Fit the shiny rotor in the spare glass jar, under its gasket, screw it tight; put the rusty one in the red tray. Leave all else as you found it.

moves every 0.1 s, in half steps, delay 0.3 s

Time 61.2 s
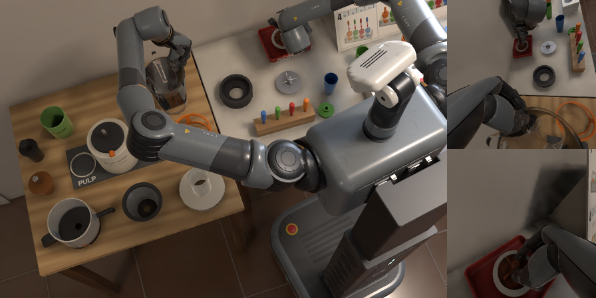C567 R525892509461589525568509572005t516530624i524558625m506545565r487542558e587787469 L441835449475591466446458427000t517458623i524444624m506444624r487449621e441761365

Rt500490500i501512500m500499505r500499504
Rt500487500i501513500m500499507r500499506
Rt500484500i501516500m500500506r500499505
Rt500483500i501517500m500500504r500500504
Rt501483500i502518500m500500503
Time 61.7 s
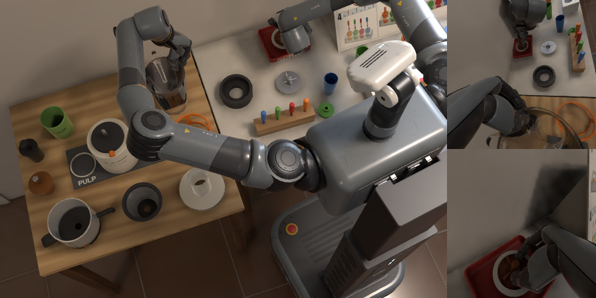C567 R525892509461589525568509572014t517524624i525565625m506544567r487541560e587787469 L441835449475591466446458427000t517458623i524444624m506444624r487449621e441761365

Rt501485500i502516500r500500502
R504496498t501486499i502517499 Lt505472486i498520491
R506494495t500489498i501513498
R507492493t500493498i501508498
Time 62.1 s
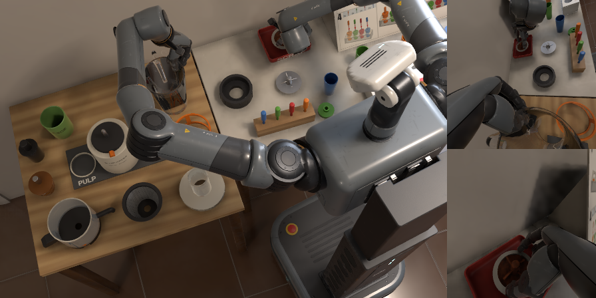C567 R525892509461589525568509572044t517504624i527586626m506544574r487541566e587787469 L441835449475591466446458427000t517458623i524444624m506444624r487449621e441761365

R509490491
R507490493
R506494495
Rt500499500
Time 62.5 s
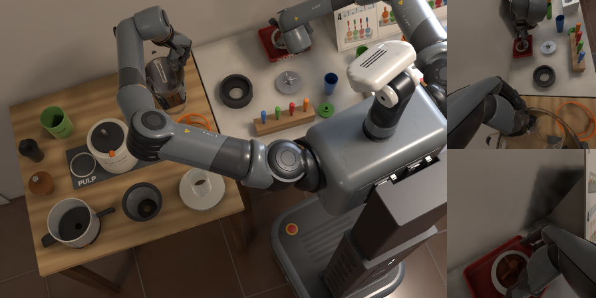C567 R526891508461589525568509572067t517489623i529603625m506544575r487540567e588786470 L441835449475591466446458427000t517458623i524444624m506444624r487449621e441761365

R504498498
R502498500
hold
R500500500502498500500
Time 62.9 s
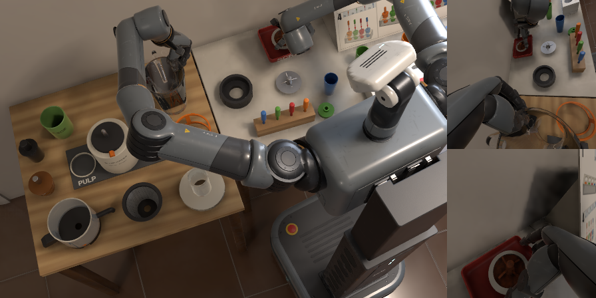C567 R527890507461589525568509572069t517487622i529603625m506544575r487540567e589784470 L441835449475591466446458427000t517458623i524444624m506444624r487449621e441761365

R498502500502492498500
R496504502504484498500
R495510507504478498500
R493514509506476497500
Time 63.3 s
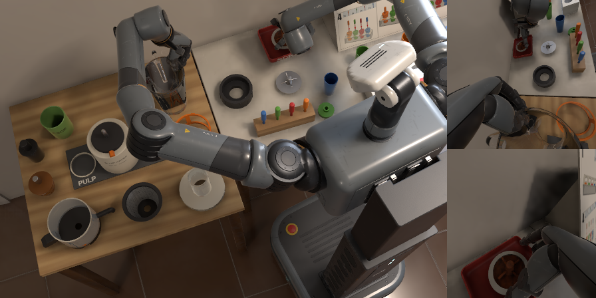C567 R527890507461589525568509573069t517487622i529603625m506544575r487540567e589784470 L441835449475591466446458427000t517458623i524444624m506444624r487449621e441761365

R495520507504482498500
R498522502502490498500
R500518500
R500510500502498500500
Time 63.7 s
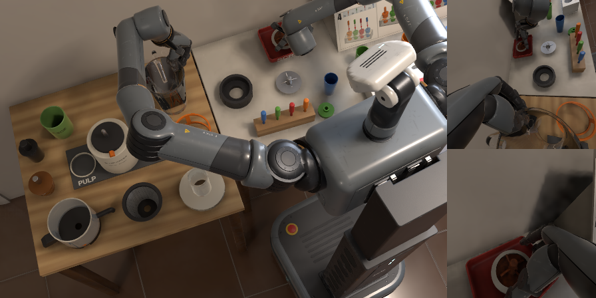C567 R525892508460589522557505582069t517487622i529603625m506544575r487540567e589785470 L441835449475591466446458427000t517458623i524444624m506444624r487449621e441761365

hold
hold
Rt500503501i500501500
Rt500507502i500496501
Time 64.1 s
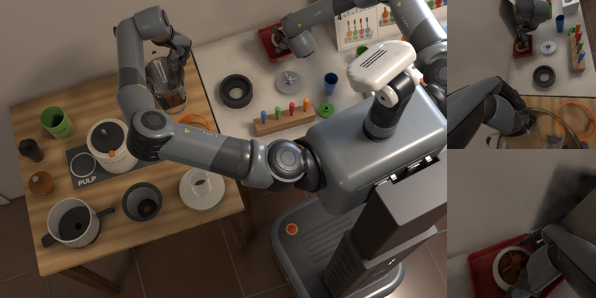C567 R524896509460589521553504585069t517487622i529603625m506544575r487540567e587787469 L441835449475591466446458427000t517458623i524444624m506444624r487449621e441761365

hold
Ri500495500
Rt500505500i500496500
Rt500505500
Ri500496500
Rt500504500
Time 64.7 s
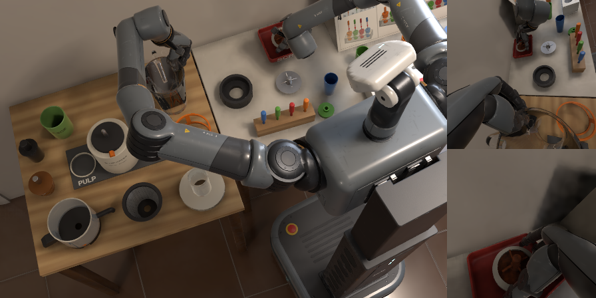C567 R524896509460589521553503585060t517494624i528598626m506544575r487540567e587787469 L441835449475591466446458427000t517458623i524444624m506444624r487449621e441761365

Rt499501500i500501500
Rt499502500i500501500m500500499r500500499
Rt500502500m500500498r500500498
Rt500503500i500498500
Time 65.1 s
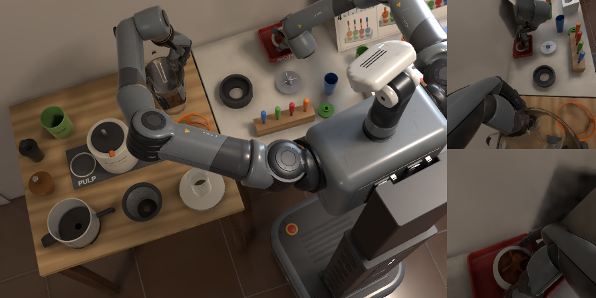C567 R524896509460589521553503585055t517498624i528594625m506544575r487540567e587787469 L441835449475591466446458427000t517458623i524444624m506444624r487449621e441761365

R502496498m500500498
R502486500i500497500r500500499
R502476500
R500466500
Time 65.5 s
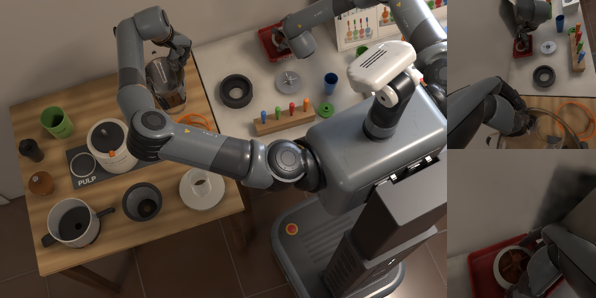C567 R524896509460589521553503585054t517499623i528596625m506544573r487540565e587787469 L441835449475591466446458427000t517458623i524444624m506444624r487449621e441761365

R500458498
R502462498
R502470498
R500482500t500504501i500497501
